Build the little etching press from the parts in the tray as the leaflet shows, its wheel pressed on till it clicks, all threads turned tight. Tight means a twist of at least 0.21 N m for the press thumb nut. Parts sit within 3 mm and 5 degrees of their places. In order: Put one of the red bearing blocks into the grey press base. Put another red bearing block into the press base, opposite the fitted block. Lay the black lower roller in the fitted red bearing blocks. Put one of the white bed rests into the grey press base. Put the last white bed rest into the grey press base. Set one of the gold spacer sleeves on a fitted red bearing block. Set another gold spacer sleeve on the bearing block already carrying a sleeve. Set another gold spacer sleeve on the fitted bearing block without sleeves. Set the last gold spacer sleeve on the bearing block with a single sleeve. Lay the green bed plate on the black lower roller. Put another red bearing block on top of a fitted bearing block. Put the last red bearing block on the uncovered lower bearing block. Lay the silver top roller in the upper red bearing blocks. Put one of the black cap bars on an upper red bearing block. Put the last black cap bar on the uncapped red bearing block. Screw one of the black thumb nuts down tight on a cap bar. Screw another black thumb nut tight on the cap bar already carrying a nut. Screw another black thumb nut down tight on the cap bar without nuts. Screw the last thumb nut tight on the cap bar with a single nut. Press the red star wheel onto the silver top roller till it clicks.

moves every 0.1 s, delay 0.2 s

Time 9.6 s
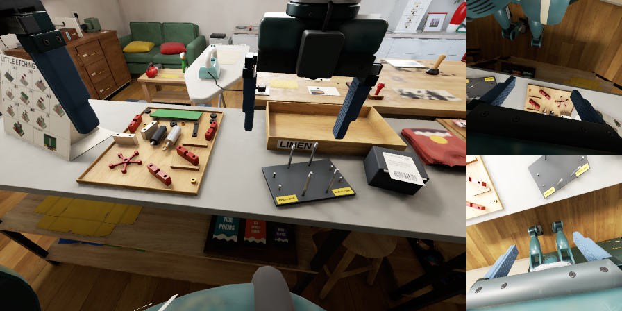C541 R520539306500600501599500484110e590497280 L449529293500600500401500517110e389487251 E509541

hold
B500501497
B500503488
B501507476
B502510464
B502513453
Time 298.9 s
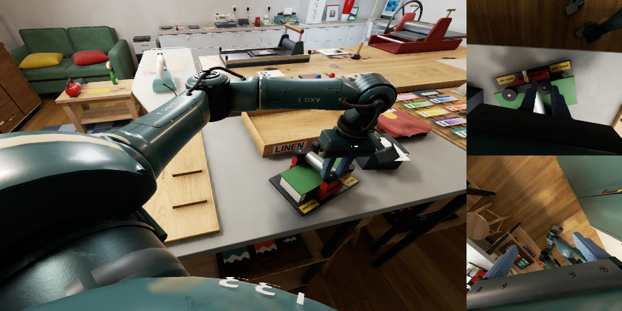C542 R615559223500600500483500401110e612532154 L564594332501600501400501508027e489545343 E541542

L502502499500556499500
L502502499500556499500
L501502499500556500500
L501502499500552500500
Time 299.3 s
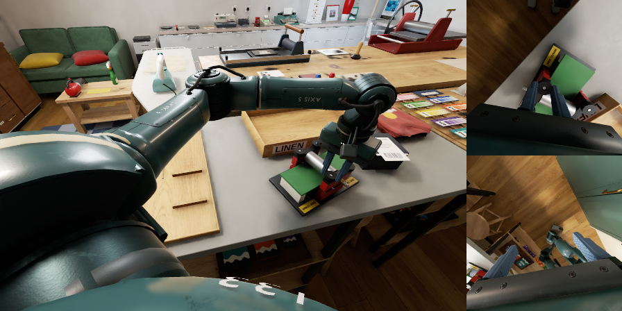C542 R615559223500600500483500401110e612532154 L564594332502600501438500578027e489544343 E541542

L501501500500533500500
hold
L501501500500502499500
hold
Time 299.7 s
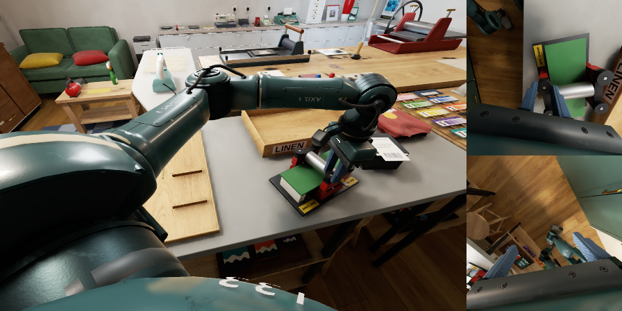C542 R615559223500600500483500401110e612532154 L564594332501600501493500600027e489544343 E541542

hold
L501501500500478500510
L501501500500456500500
L501502500500448500500
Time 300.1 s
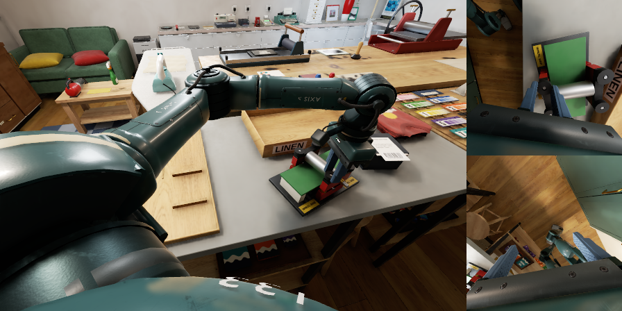C542 R615559223500600500483500401110e612532154 L564594332502600501490500600027e488544343 E541542

L500501500500447500500
L500500500500447500500
L500499500499447500500
L500500500499447499500
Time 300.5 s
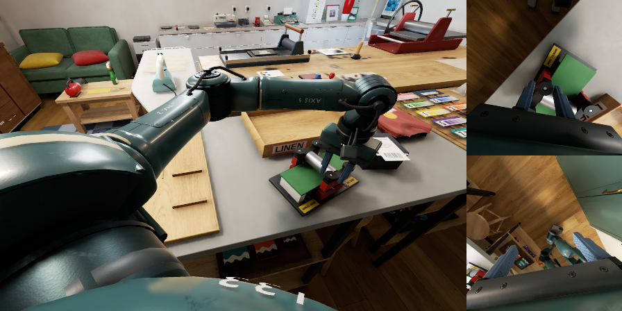C542 R615559223500600500483500401110e612532154 L564594332501600501424501565037e489544343 E541542

L500500500500447500500
L500500500500447500500
L500500500500447500500
L500500500500447500500
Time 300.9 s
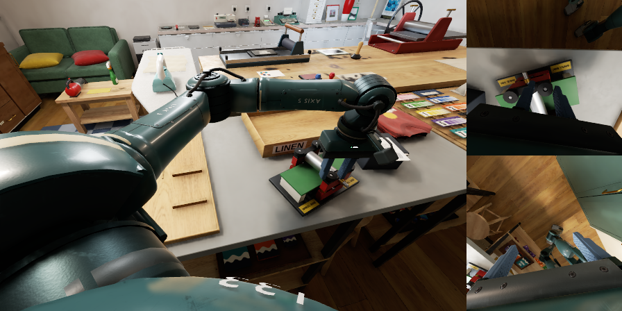C542 R615559223500600500483500401110e612532154 L564594332502600501400502492037e489545343 E541542

L500500500500447500500
L500500500499447500500
L500500500499448500500
L500500500500448500500
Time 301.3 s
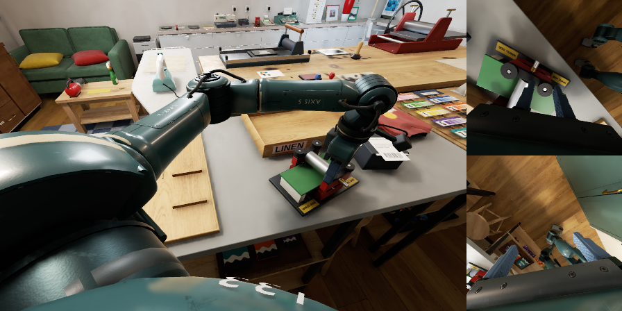C542 R615559223500600500483500401110e612532154 L564594332502600501436502423037e489546343 E541542

L500500500500447500500
L500500500500447500500
L499500500500447500500
L500501500500447500500
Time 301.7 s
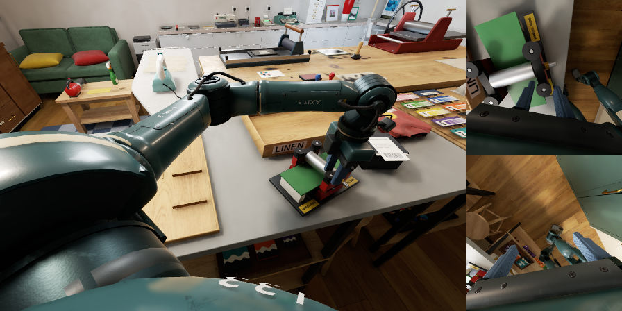C542 R615559223500600500483500401110e612532154 L564594332502600500508500400037e489547342 E541542

L500501500500447500500
L500500499499447500500e501499500
L500500499499447500500
L500500500500447500500
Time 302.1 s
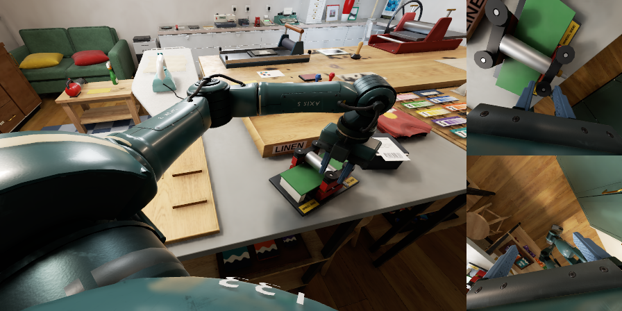C542 R615559223500600500483500401110e612532154 L564594332502600501576499436037e489548342 E541542

L500500500500455500487
L500500500500491500500
L500500500500530500500
L501500500500549500500
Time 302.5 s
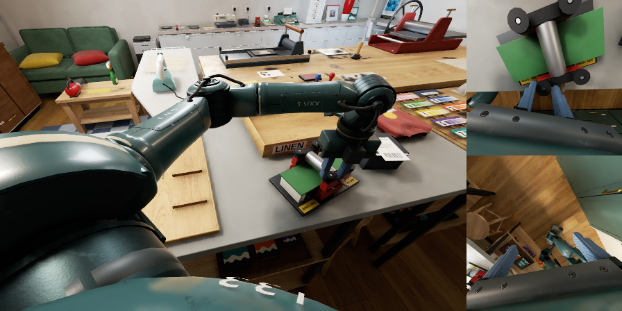C542 R615559223500600500483500401110e612532154 L564594332502600501600498497030e489548342 E541542

L501500500500553500500
L501500500500554500493
L501500500500554500504
L501500500500553499500
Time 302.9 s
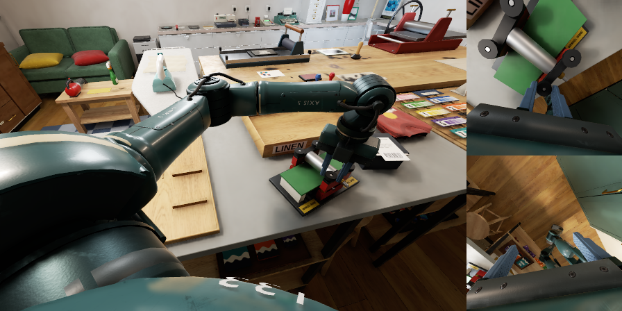C542 R615559223500600500483500401110e612532154 L564594332501600500574499433029e489548342 E541542

L501500500500553499500
L501500500501553499500
L501500500501553500500
L501500500501553500500
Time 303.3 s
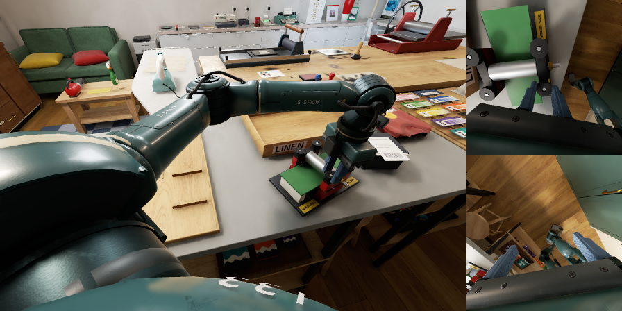C542 R615559223500600500483500401110e612532154 L564594332501600500505500400029e489547343 E541542

L501500500500553499500
L501500500500553499500
L502500500501553499500
L502500500501553499500
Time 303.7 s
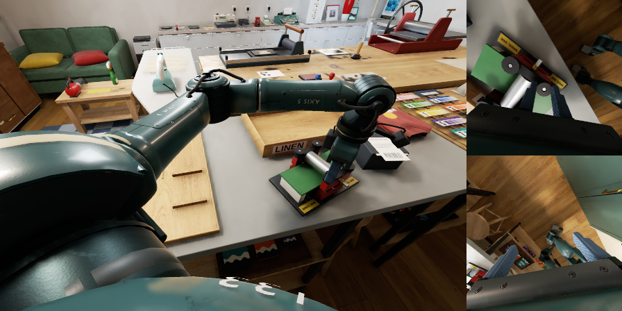C542 R615559223500600500483500401110e612532154 L564595332501600500433501426029e489546343 E541542

L502500500501553499500
L502500500500553499500
L502500500500553499500
L502499501500553499500
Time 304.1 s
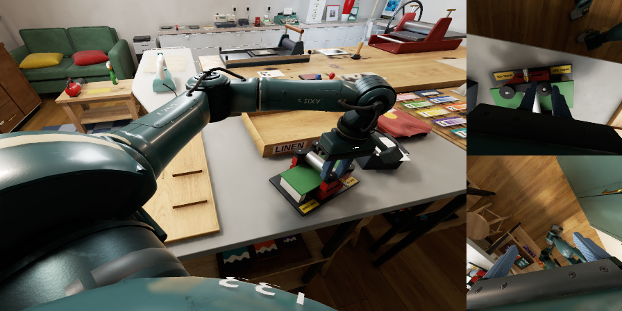C542 R615559223500600500483500401110e612532154 L564595332501600501400501495029e489545343 E541542

L502499500500553499500
L502499500500553499500
L502499500500553499500
L502499500500553499500
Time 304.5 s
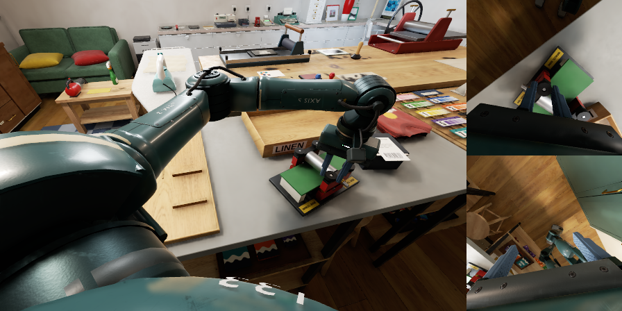C542 R615559223500600500483500401110e612532154 L564595332501600500426500567029e489544343 E541542

L502499500500549499500
L502499500500531499500
L502499500500512499500
hold
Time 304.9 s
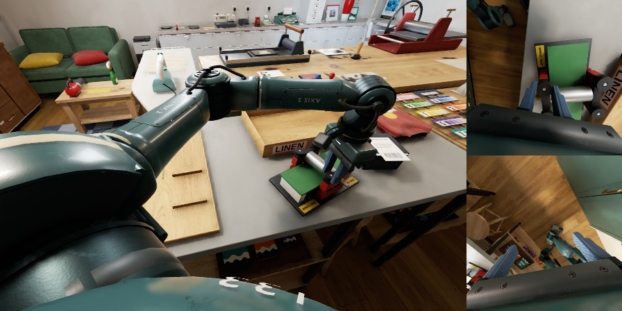C542 R615559223500600500483500401110e612532154 L564595332501600501489500599029e489544343 E541542

hold
L500500500500500500500
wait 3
L502500500500477499510
L502499500500455499508
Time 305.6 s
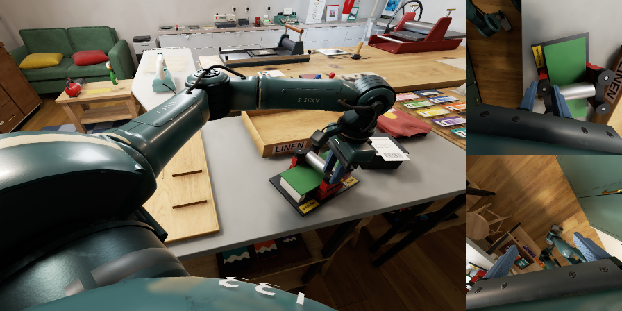C542 R615559223500600500483500401110e612532154 L564595332501600501495500600029e488544343 E541542

L502500500500447499500
L500500500500447500500
L500500500499447500500
L500500500499447500500
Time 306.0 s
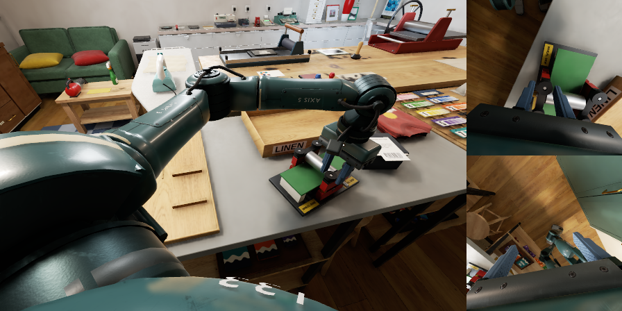C542 R615559223500600500483500401110e612532154 L564594332502600501446500584037e488544343 E541542

L500500500500447500500
L500500500500447500500
L500500500500448500500
L500500500500448500500
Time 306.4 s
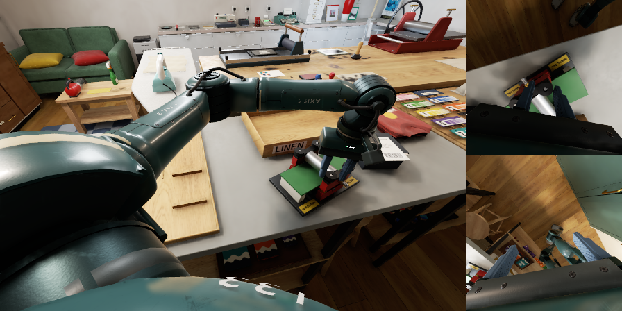C542 R615559223500600500483500401110e612532154 L564595332502600501402502521037e489545343 E541542

L500500500499447500500
L500500500499447500500
L499501500500447500500
L500500500500447500500
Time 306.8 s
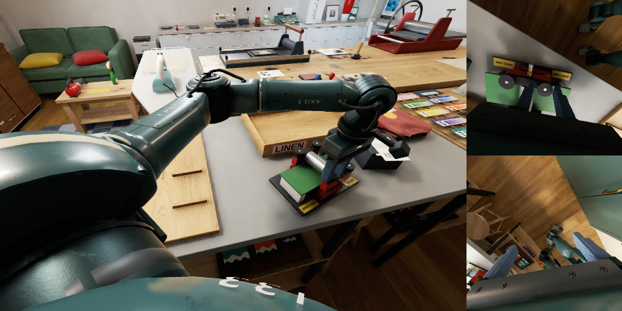C542 R615559223500600500483500401110e612532154 L564594332502600501416502446037e489546343 E541542

L500500500500447500500
L500500500500447500500
L500500500500447500500
L500500500500448500500
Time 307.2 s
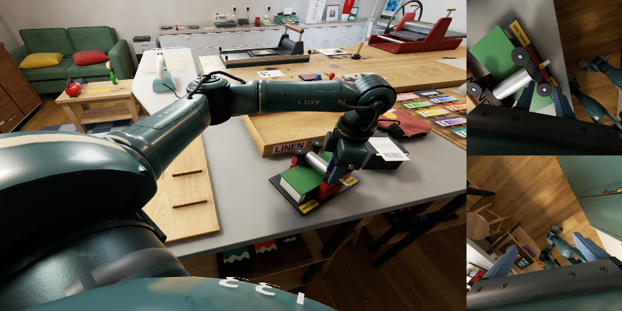C542 R615559223500600500483500401110e612532154 L564594332502600501479501402037e489547342 E541542

L500500500499447500500
L500500500499447500500
L500500500500447500500
L500500500500447500500
